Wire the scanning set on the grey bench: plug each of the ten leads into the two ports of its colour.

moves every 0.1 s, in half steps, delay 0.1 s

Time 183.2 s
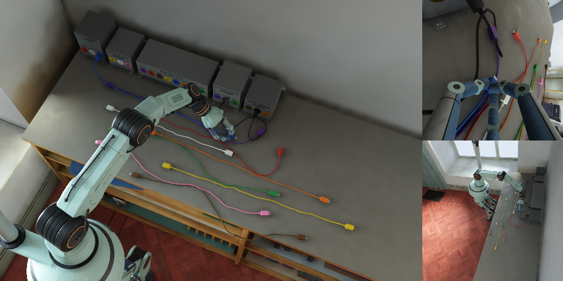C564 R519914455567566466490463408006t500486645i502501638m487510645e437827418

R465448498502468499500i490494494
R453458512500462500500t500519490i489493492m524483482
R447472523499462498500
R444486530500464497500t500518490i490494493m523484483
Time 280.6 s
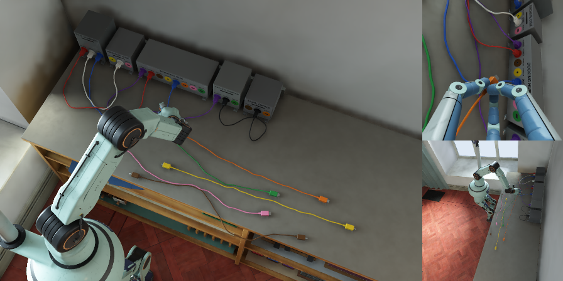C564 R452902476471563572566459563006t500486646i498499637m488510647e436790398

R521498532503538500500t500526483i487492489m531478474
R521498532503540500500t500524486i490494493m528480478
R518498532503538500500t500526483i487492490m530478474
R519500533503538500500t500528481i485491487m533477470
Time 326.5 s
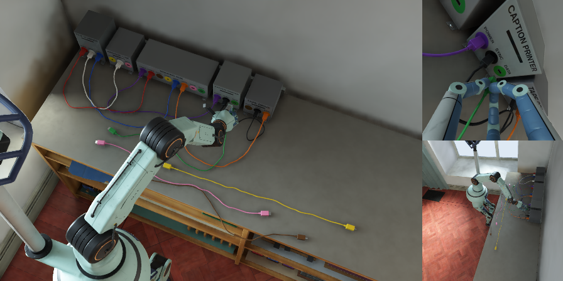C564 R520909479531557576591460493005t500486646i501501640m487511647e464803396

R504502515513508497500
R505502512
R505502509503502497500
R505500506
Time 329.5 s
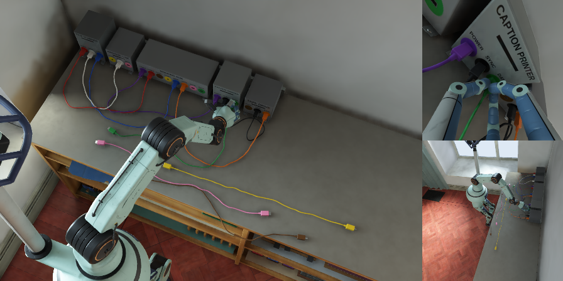C564 R522910486536550579590458485005t500487646i500500640m487510647e465809400

R499498498t500493501i518510507m495500500
R499488496t500492501i519511507m494500500
R495478488t500493501i510506504m495499500
R488462473498498501500t500497500i504502501
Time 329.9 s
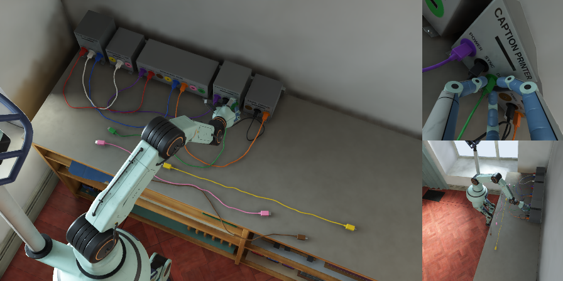C564 R522908485536549579589458485025t500479647i517510646m482511647e464807399

R480450460498494501500t500497500i503502500m497502500
R458452452497484500500m498502500
R434466454496474498500
R416480460496468498500
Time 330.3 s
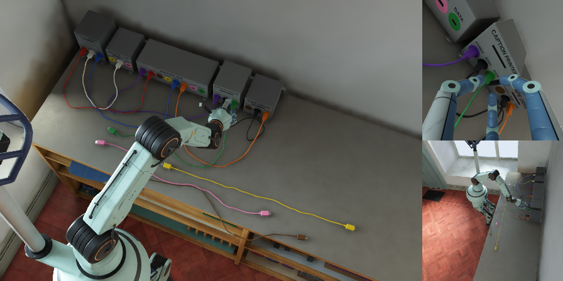C564 R515899476530550581590458493032t500475647i520512647m479512647e462796393

R408496470493466498500
R403502476493464498500
R401504477494464499500
R400504476494464499500
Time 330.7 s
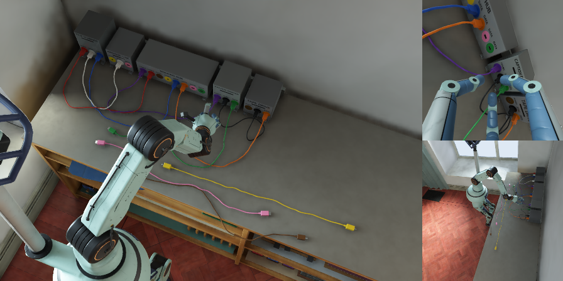C564 R494897470511553584588456517033t500475647i521512647m479512647e458788389

R400504476493464498500
R400504479493464498500
R401504480494464499500
R401504480494464499500
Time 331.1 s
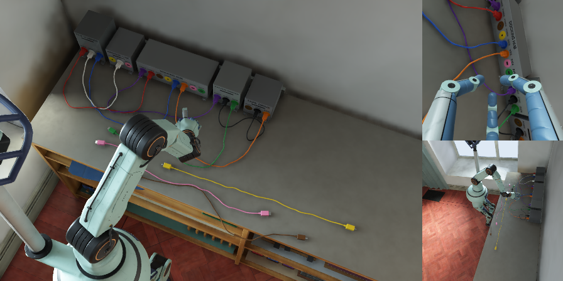C564 R472898464490557582580456540033t500475647i521512647m479512647e454784388

R404504478494464499500
R401504477493464498500
R403502479493464498500
R403504479494464499500
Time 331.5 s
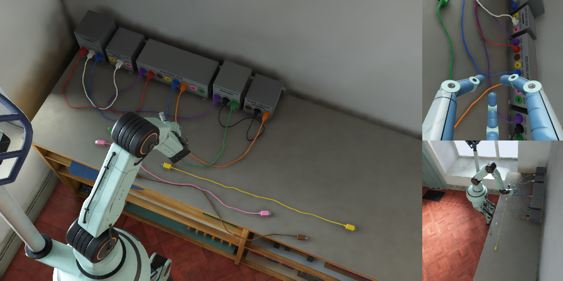C564 R451898459471561574566457561033t500475647i521512647m479512647e448780388

R401504477494464499500
R403502479494466499500
R401506480493466498500
R405516485493466498500
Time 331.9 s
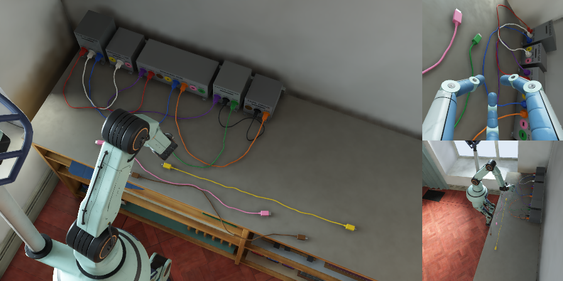C564 R429899454454564562548459578033t500475647i521512647m479512647e442778390

R407526491494466499500
R429540501496472501500
R451548509497482500500
R474540509497490500500
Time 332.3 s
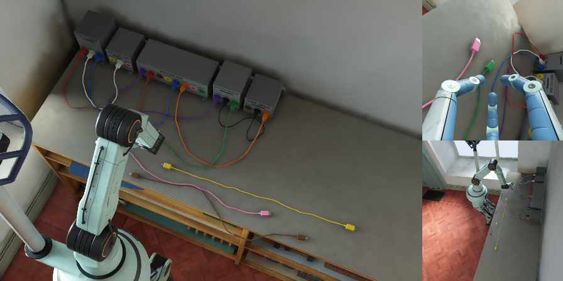C564 R411906453442566548529462588033t500475647i521512647m479512647e436781396

R488526507
R495512504
hold
hold
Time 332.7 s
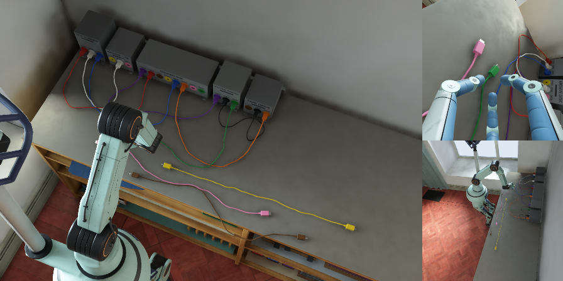C564 R408911454441567545526463589033t500475647i521512647m479512647e436786401

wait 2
R483502514500498500500
R465506526500496500500
R457514533499494498500
R463520530499494498500
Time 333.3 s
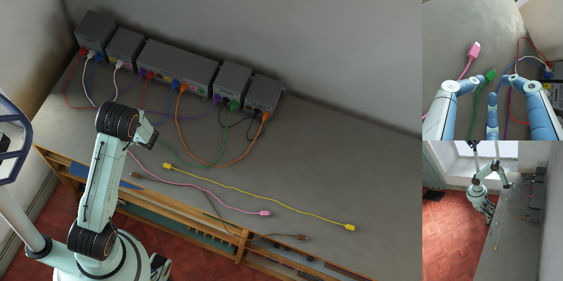C564 R403912457440567544524463590033t500475647i521512647m479512647e434787402

R475526520500496500500
R488528510
R495524504
R497516500
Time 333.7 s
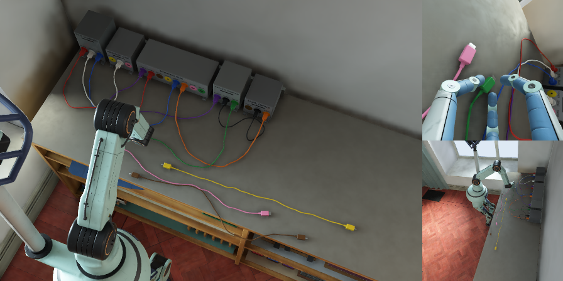C564 R398917461439567542522463590033t500475647i521512647m479512647e431792407

R500508500
hold
R501506502
Rt500510501i490494500m510494500
hold
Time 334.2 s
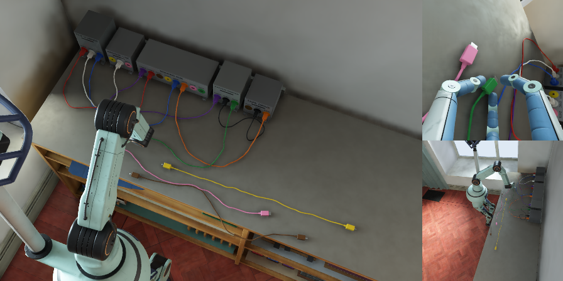C564 R398918461439567542522463590032t500477646i521512647m479513647e431794408

Rt500504499i493496497m506496497
Rt500512492i482490488m518488487
Rt500521486i474485479m528481477
Rt500520488i480488485m524482482
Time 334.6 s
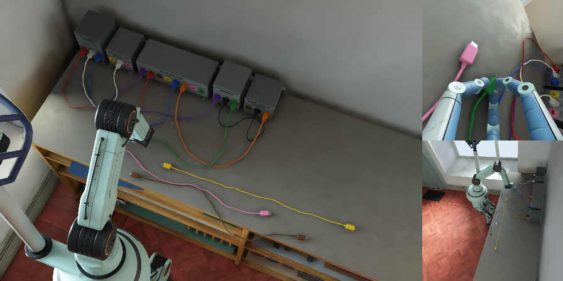C564 R398919461439567542522463590012t500485646i508505643m487510645e431794409

Rt500517490i489493492m522482483
Rt500521488i489493493m526481480
Rt500524485i487492491m529479475
Rt500525484i486492490m530478474
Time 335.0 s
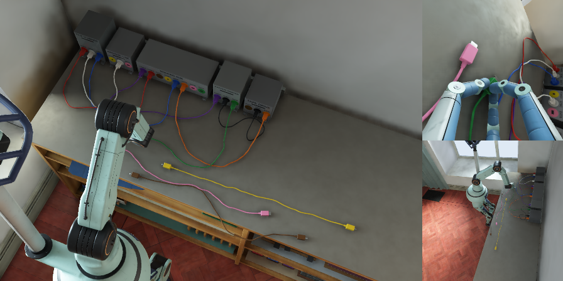C564 R398919461439567542522463590006t500486645i502501638m487510645e431794409

Rm530478473
R500496500
R500490500i487492491m530477473
R502476499500502500500t500523486i490494494m527478476
R503456500502506499500t500517490i497498500m521480483
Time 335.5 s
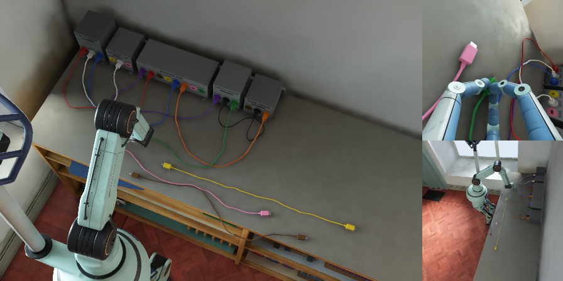C564 R398918461439567542522463590005t500486645i501501638m487509645e431793408

R518444503502516499500
R539442510501526502500t499518490i497499500
R560452516503532503500m521479482
R575470519504536502500
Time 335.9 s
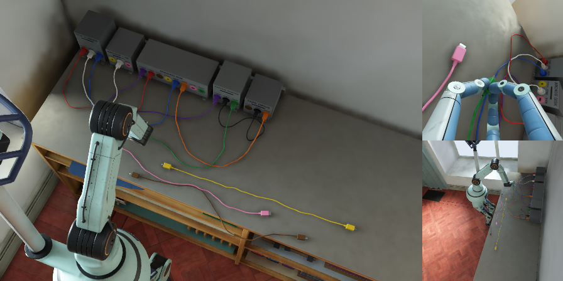C564 R403907462445567550532462587006t500485645i501501639m486509646e430784401

R582486521503538500500
R584494524503538500500
R583498522504536502500t499520488i495497497m522478480
R583498522504536502500t499523485i492495494m525476476
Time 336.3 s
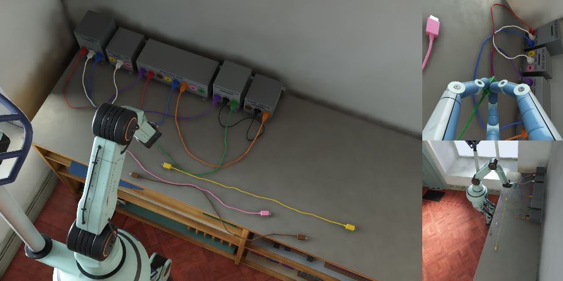C564 R420903467460565564555461574007t500485645i502502640m486509646e434781397

R586496523504538499500t499522486i493496495m524477477
R584496524504538499500t499520488i496497498m522477480
R584498524503538500500t499523485i493496495m525476476
R583498522503538500500t499525483i490494493m528475473
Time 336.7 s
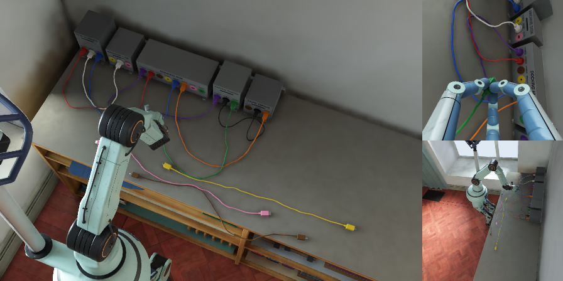C564 R439902473479563575573460555006t500485645i502502640m486509645e438782396

R583498522503538500500t499527482i489493492m530474471
R583498525503538500500t499527482
R583498525503538500500t499527482
R583498525504538499500t499526482i490494493m529473470
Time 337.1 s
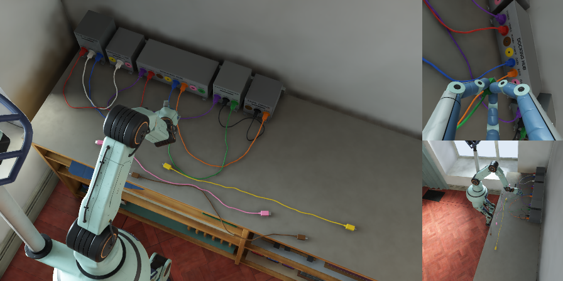C564 R458902478500561579586460532006t500486645i502502640m487509645e441784397

R581502529506538501500
R579510533504538502500
R569520539503532500500
R550530542502522499500t499526483i491494494
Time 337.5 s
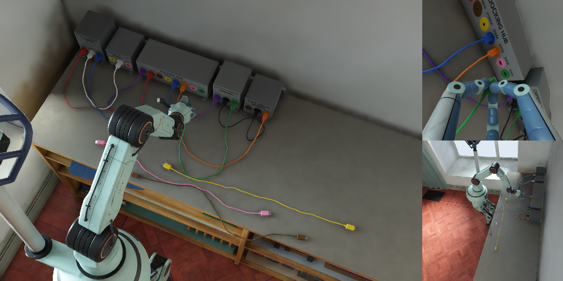C564 R477902484521559578592460506006t500486645i502502640m486509645e444789400

R529530536502512499500t499526483
R515524524500506500500t499526483i492495495
R506514513t499524485i495496497m527473473
Rt499519489i502501502m521476480
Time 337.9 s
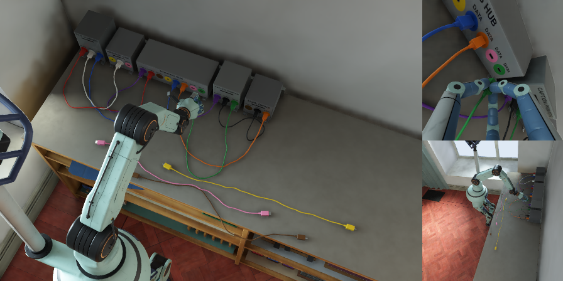C564 R485908492530559575592460495006t500486645i502502640m486509645e445797405

R498502501t499519488
Rt499521487
Rt499521487i500499500
R501500504502500499500t498521487
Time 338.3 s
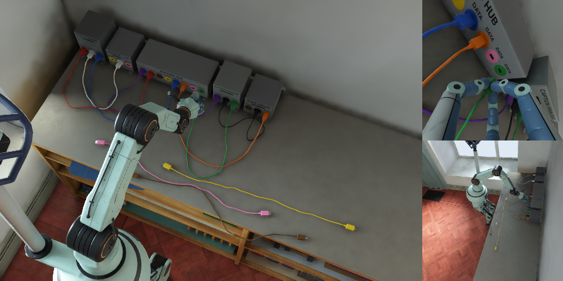C564 R485909492530559575591460495008t500486645i504503642m486509645e445798405

R503502516503500497500t498520487
R504502520506502498500t498520487
R505502522t498520487m522476479
R504502517504500499500t498520488
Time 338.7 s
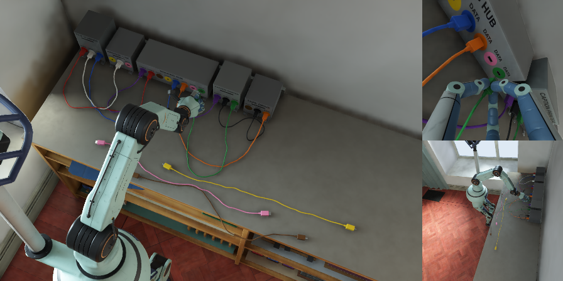C564 R485909495531557576591459494008t500486644i504503642m486509645e445800407

R506502513t498520488
R506502511t498520488i499499499
R504504505t498520488
R504504502t498520488
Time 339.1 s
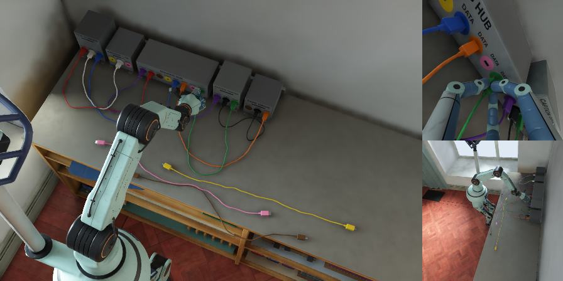C564 R486910498531555577591459493008t500486644i504503642m487509645e446802408

R506504501t498520488
R504502502t498520488
R498498504t498519489i495497496m521476481
R497496505t498519489
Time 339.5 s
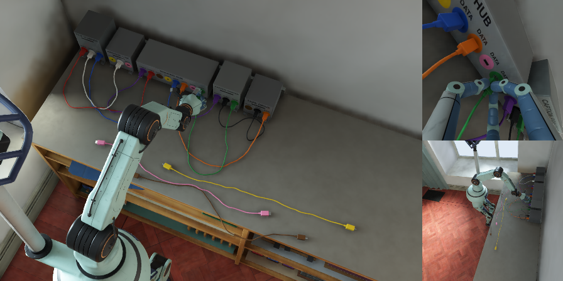C564 R487911499531555577591459493007t500486644i504502641m487509645e446803408

R499498506t498520489
R504500505t498517491i499499499m518479485
Rt498519489i495497497m521478482
Rt498522486i492496494m524476478
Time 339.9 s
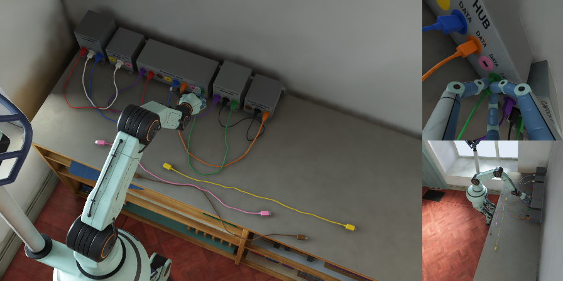C564 R487910499531555577591459493007t500485645i503501640m487509645e446803408

Rt499525484i489494491m526475475
Rt499527482i486492488m529474471
Rt499527483i487493490
Rt498526483
R501502504t498525483
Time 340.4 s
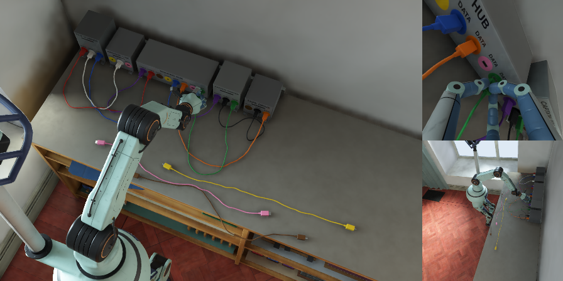C564 R487910499531555577591459493005t500485645i501501638m487509645e446803408

R502502506t498526483i489493491
R503502510t498526483m529474472
R506502513t498525484i489494492
R506502516t498525484
